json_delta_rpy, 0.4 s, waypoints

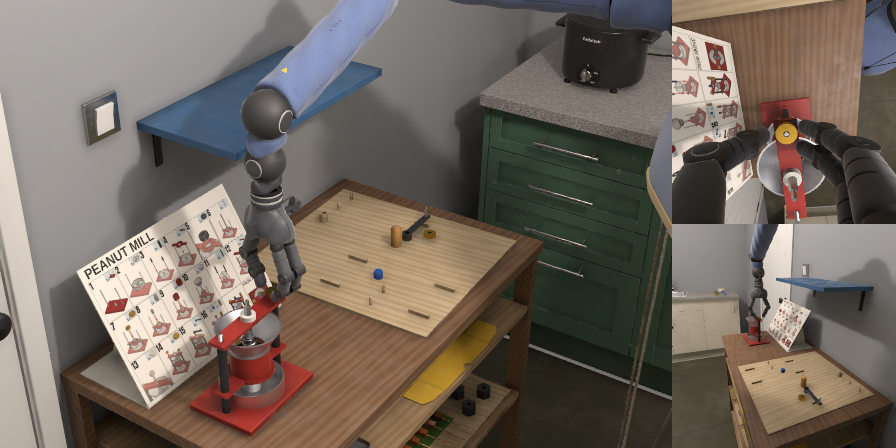R 860 -150 1014, 0 0 -100, -73 68 0, 35, tips 0 -30 177, 15 28 178, -15 28 178. Base. Camera 715 1521 2129, 1 -86 -51, -100 0 -1

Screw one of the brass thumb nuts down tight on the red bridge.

{"arm": {"position": {"x": 0.0, "y": 3.1, "z": -2.0}, "rotation": {"roll": -0.1, "pitch": -0.3, "yaw": 46.6}, "thumb": {"thumb_x": 0.0, "thumb_y": 0.1, "thumb_z": 0.1}, "index": {"index_x": 0.0, "index_y": -0.1, "index_z": -0.1}, "middle": {"middle_x": 0.0, "middle_y": -0.4, "middle_z": 0.0}}}
